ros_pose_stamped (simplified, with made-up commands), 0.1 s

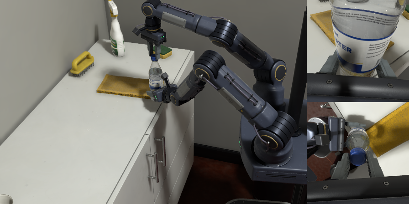R 566 -170 258, 0 1 -100, 80 -60 0, 33. L 573 -179 61, 61 -70 -38, -75 -66 0, 62. Camera 271 1409 1192, 16 -79 -60, -99 -16 -5
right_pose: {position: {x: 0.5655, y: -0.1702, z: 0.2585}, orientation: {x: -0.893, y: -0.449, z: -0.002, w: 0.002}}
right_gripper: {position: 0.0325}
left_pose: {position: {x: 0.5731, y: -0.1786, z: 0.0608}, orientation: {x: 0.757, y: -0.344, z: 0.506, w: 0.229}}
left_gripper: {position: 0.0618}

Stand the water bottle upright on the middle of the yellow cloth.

right_pose: {position: {x: 0.5647, y: -0.1701, z: 0.2573}, orientation: {x: -0.970, y: -0.244, z: 0.000, w: 0.006}}
right_gripper: {position: 0.0266}
left_pose: {position: {x: 0.5727, y: -0.1788, z: 0.0625}, orientation: {x: 0.755, y: -0.343, z: 0.508, w: 0.231}}
left_gripper: {position: 0.0576}
